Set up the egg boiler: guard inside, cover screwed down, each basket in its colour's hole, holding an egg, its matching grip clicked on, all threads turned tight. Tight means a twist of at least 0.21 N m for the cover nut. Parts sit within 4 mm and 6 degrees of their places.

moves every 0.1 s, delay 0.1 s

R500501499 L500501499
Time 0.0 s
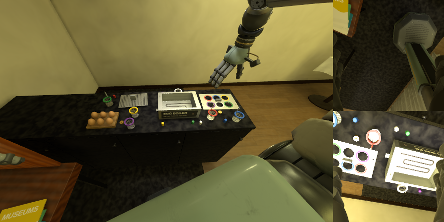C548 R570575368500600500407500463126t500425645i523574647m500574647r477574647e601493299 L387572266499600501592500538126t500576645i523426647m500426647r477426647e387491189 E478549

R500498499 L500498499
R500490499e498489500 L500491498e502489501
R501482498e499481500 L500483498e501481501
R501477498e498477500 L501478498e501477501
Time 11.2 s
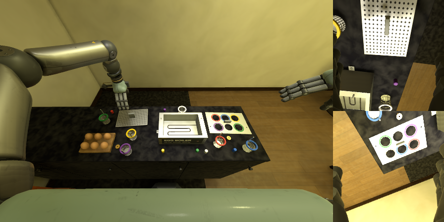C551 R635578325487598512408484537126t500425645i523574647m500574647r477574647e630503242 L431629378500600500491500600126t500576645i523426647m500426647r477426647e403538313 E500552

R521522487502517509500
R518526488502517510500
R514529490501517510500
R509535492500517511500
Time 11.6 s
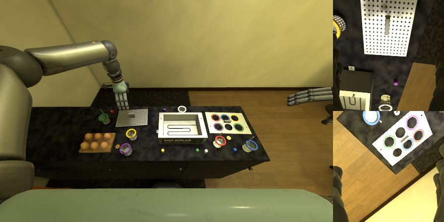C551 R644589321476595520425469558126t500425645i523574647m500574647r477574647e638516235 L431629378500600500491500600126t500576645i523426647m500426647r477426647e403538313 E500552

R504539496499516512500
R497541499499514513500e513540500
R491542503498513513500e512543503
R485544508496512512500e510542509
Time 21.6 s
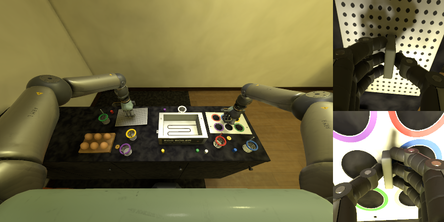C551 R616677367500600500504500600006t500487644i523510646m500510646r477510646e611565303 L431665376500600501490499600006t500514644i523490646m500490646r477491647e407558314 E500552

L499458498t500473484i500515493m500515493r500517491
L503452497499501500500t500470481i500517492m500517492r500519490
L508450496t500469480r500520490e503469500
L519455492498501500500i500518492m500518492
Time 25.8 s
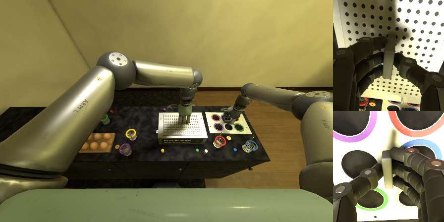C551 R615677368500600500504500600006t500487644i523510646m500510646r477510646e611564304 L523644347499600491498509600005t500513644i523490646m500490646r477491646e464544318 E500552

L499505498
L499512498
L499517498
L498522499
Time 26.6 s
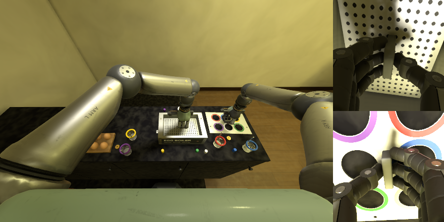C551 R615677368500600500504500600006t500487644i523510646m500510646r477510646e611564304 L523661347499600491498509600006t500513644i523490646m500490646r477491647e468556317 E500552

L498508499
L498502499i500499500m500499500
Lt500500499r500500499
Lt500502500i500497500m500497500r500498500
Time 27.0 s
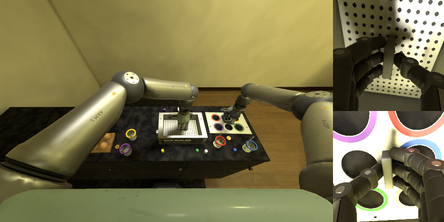C551 R615677368500600500504500600006t500487644i523510646m500510646r477510646e611565304 L523664347499600491498509600010t500515644i523488647m500488647r477489647e468557317 E500552

Lt500508500i500491500m500492500r500491500
Lt500513501i500488500m500489500r500485500
Li500490500m500490500
Lt500506501r500493500
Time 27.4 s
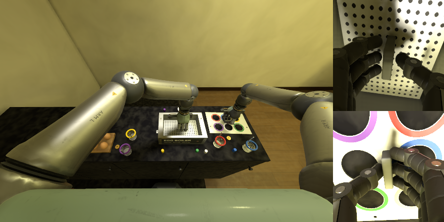C551 R615677368500600500504500600006t500487644i523510646m500510646r477510646e611565304 L523664347499600491498509600026t500523645i523479647m500480647r477479647e468557317 E500552

Lt500502500r500498500
hold
R498494498 L498494498500499500500t500501500i500498500m500498500r500499500
R495487497500499499500 L498485498500497500500
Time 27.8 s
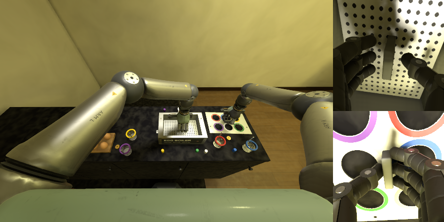C551 R615677368500600500504500600006t500487644i523510646m500510646r477510646e611564304 L523664347499600491497509600034t500527645i523475647m500475647r477474647e468556317 E500552

R490483496500495499500e502485501 L492475497500492500500
R483483495500490500500 L482467494501485500500
R476483494500484500500 L469468491501477500500e456480510
R471484492500477500500 L458477488501470500500e446487508
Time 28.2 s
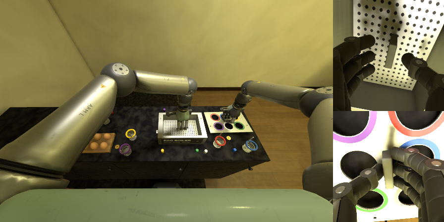C551 R609671366500600500493500600005t500487644i523510646m500510646r477510646e613558303 L518651346501600492480508598036t500527645i523474647m500474647r477474647e453548321 E500552

R468486492500472500500 L451486486501466500500e440494505
R468488492500470500500 L448494486500465500500
R467489493500470501500e498494502 L448499486500465501500e447497496
R463490492500468502500i500475488r500489495e499497502 L449500485500466501500e449492492
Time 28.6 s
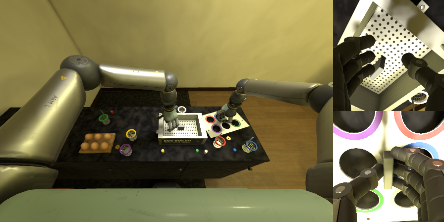C551 R598666363501600501453500588007t500487644i523513647m500512647r477504644e614553302 L497647340504600495434507575036t500527645i523474647m500474647r477474647e427548321 E500552

R463488492500468502500i500479490m500476488r500495498 L448498485500465501500e449496488
R459489492500467502500i500482491m500476489r500492496 L446499484500465501500e450500485
R453493492499466503500t500530481i500494497 L446500485500465501500
R449496490498464503500i500501501 L444500486500464501500
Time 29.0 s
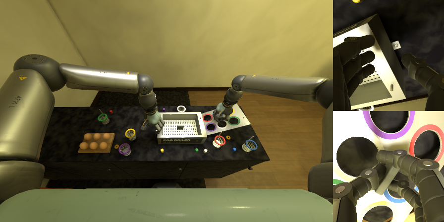C551 R584660361500600502419499559001t500493641i523492638m500511647r477500642e611548304 L474645334505600498405505532036t500527645i523474647m500474647r477474647e402547314 E500552

R455493492499466502500 L444501486500465501500
R463493491499468501500t500520488i500499501r500494498 L448499487500466501500
R470494491500469501500i500498499m500481491e490496507 L451498486500465502500
R471494491500470502500m500480491r500498500e489498507 L455498486499467502500
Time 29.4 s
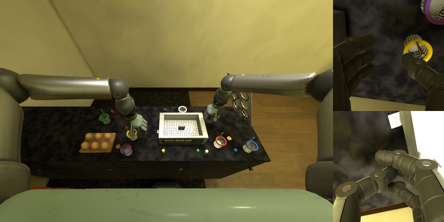C551 R571656357499600501401499512000t500502637i523493640m500508646r477493639e610545306 L453645328504600501403504478036t500527645i523474647m500474647r477474647e385549301 E500552

R506503499500508500500t500518488i500498499m500481490r500498499e499501501 L514501502500509500500 B500500501
Rm500481490r500498499e501503500
Rt500516489i500498500m500478489 L515502505500510500500
Rt500515490m500476489r500498500
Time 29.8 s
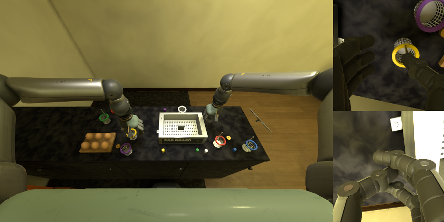C551 R570657358498600501401498514000t500504637i523491638m500511647r477491638e608546307 L452646328503600500402503478036t500528645i523474647m500474647r477473647e386549303 E500552

Rt500515489m500477489 L499500498
Rt500512491i500500501m500479491r500500501
Rt500507494i500503502m500482492r500503502
Rt500503498i500505504m500485495r500505504
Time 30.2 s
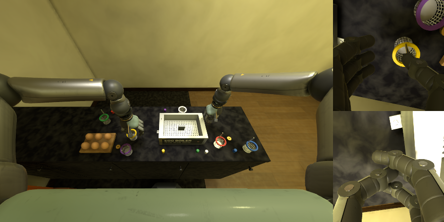C551 R570657358498600501401498514000t500504638i523490639m500511648r477490639e609546307 L453645328504600501402504479036t500528645i523474647m500474647r477473647e386549303 E500552

Rt500498500i500507504m500488496r500507504
R499501499500500500500t500491505i500511506m500494500r500511506
Rt500491505i500510505m500496500r500510505
Rt500493503i500506503m500497499
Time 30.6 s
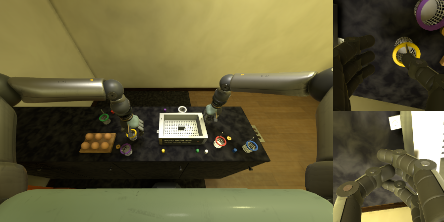C551 R570657357498600501401498514000t500497642i523499645m500510649r477499645e609546307 L453646328504600501402504479036t500528645i523474647m500474647r477473647e387549303 E500552

Rt500499499m500496498r500502500
Rt500511494i500495497m500491496r500495497
Rt500523486i500488494m500485493r500487494
Rt500522486i500488494m500485492r500488494
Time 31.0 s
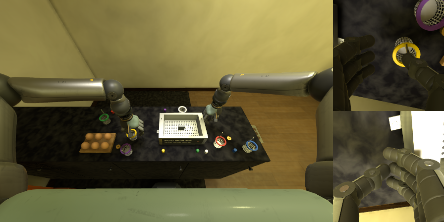C551 R570657357498600501401498514000t500496642i523500645m500508648r477500645e609546307 L453645328504600501402504479036t500528645i523474647m500474647r477473647e387549303 E500552

Rt500513492i500495498m500488495r500495498
Rt500503497i500503502m500490496r500503502
Rt500496501i500508504m500493498r500508504
Rt500492503i500509504m500496499r500509504
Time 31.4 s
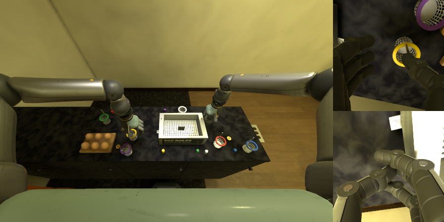C551 R570657357498600501401498514000t500501639i523494642m500510649r477494642e609546307 L453645328504600501402504479036t500528645i523474647m500474647r477473647e387549303 E500552

hold
hold
hold
hold
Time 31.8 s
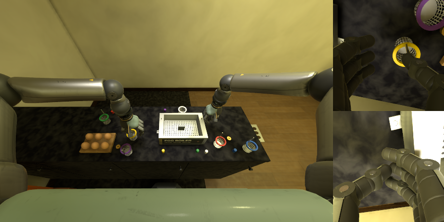C551 R570657357498600501401498514000t500495641i523502646m500508648r477501645e609546307 L453645328504600501402504479036t500528645i523474647m500474647r477473647e387549303 E500552

Rt500507496i500496498m500493497r500497498
Rt500519488i500490495m500486493r500490495
Rt500521486i500489494m500485492r500489494
Rt500512493i500495498m500489495r500495498
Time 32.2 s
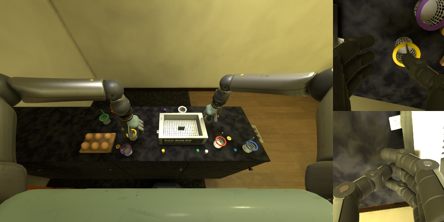C551 R570657357498600501401498514000t500500639i523496643m500508648r477496643e609546307 L453645328504600501402504479036t500528645i523474647m500474647r477473647e387549303 E500552

R501499499t500503499i500503502m500491497r500502502 L500499499
R507495499t500496502i500507504m500494498r500507504 L499490499500502500500e502487500
R514489499t500491503i500509504m500497499r500509504 L497479500500504501500e502474499
R517482499t500492503m500497500r500507503 L488472504500505501500e498465493
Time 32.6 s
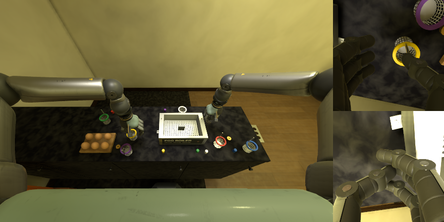C551 R572655357498600501401498514000t500499639i523497644m500510649r477497644e612544305 L453642328504600500402504481036t500528645i523474647m500474647r477473647e387543302 E500552

R517476498m500498500 L476472510500506501500e490470486
R513468498500498500500t500491502i500507501m500503500r500507501 L463478516500506501500e484484482
R509461498500497499500t500484502i500515501m500512500r500515501 L455486520500506501500e482492481
R506457493499495499500t500480502i500519501m500517500r500519501 L455491520500506501500e485495484
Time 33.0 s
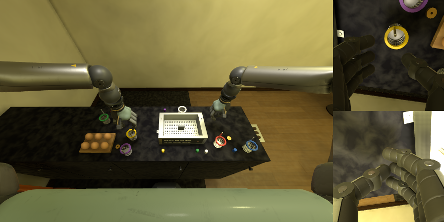C551 R579642358498600501401498512002t500491642i523504646m500510648r477505646e615537300 L440631334502600500401502490036t500528645i523474647m500474647r477473647e379534295 E500552

R505459485499495499500i500516501r500516501 L460493518500506501500e490496488
R503468477499495499500t500491501m500508499 L471494513500505501500
R501479471499494499500m500502499 L482495508501504501500
R500486474500495499500t500499501m500500499 L492498503
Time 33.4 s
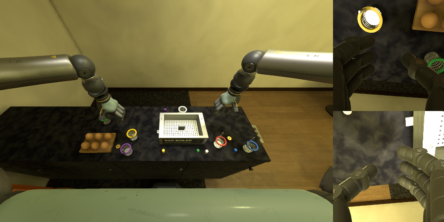C551 R581626350500600500400500504033t500474643i523522647m500525648r477522647e622529292 L425627341501600500400501498036t500528645i523474647m500474647r477473647e376533290 E500552

R500492481500496499500t500500501 L498500500
R500497490t500501501
hold
Rm500499499
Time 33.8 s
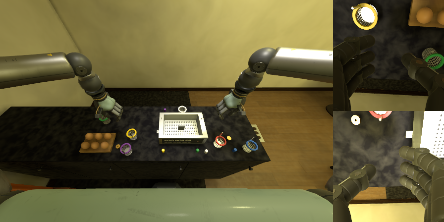C551 R581623344500600501400500499033t500474644i523523647m500524647r477523647e624529289 L423627342501600501400501499036t500528645i523474647m500474647r477473647e376533290 E500552

Rt500501500
hold
hold
R500501498 L501500498
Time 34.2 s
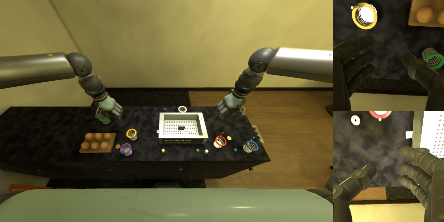C551 R581623344501600500400501499031t500475645i523523647m500523647r477523647e624529289 L424627342501600501400501499036t500528645i523474647m500474647r477473647e376533290 E500552

R500502498 L502501498
Re498496501
hold
hold
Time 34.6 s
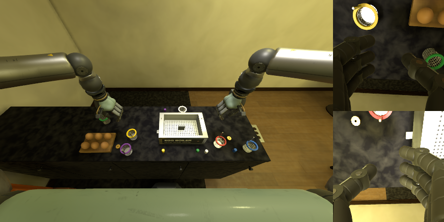C551 R581623343501600500400501499031t500475645i523523647m500523647r477523647e624528289 L424627342501600501400501499036t500528645i523474647m500474647r477473647e376533290 E500552

hold
E493500
E472500
E441500
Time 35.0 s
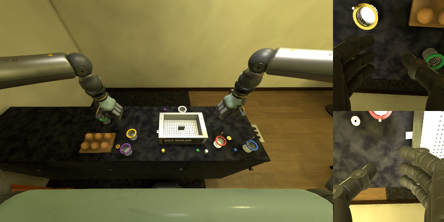C551 R579623345500600500400500497031t500475645i523523647m500523647r477523647e623528291 L422627341501600501400501497036t500528645i523474647m500474647r477473647e375533288 E499552

E407500
E380500
E363500
E359500
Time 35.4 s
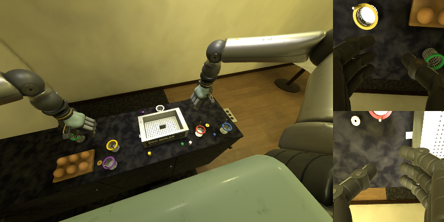C551 R527623367500600501409500458031t500475645i523523647m500523647r477523647e589528335 L385627301501600501409501458036t500528645i523474647m500474647r477473647e363533234 E475552

E368500
E388500
E419500
hold
